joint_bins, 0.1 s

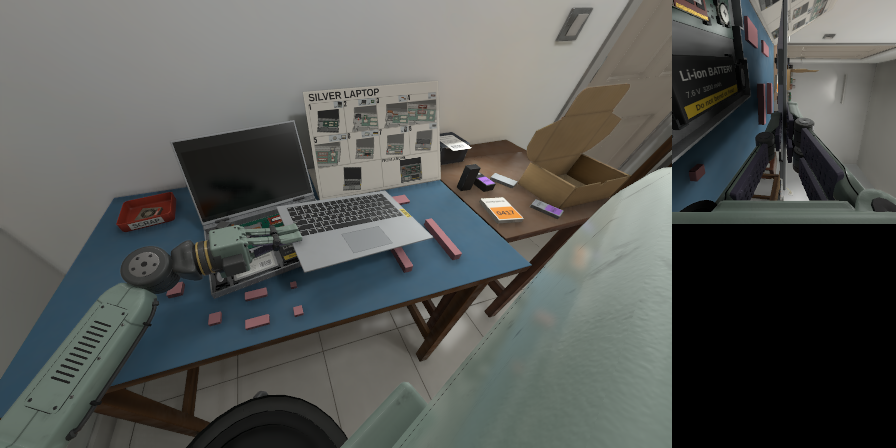R joints -71 73 86 127 28 53 -21, 548 -186 99, -23 -97 -8, -1 -8 100, 4. Torso joints 529. Base. Head -38 44. Camera 221 -50 462, 57 -44 -69, -61 -79 0

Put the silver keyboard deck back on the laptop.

127 128 125 115 124 141 132 0 128 128 128 128 128 128
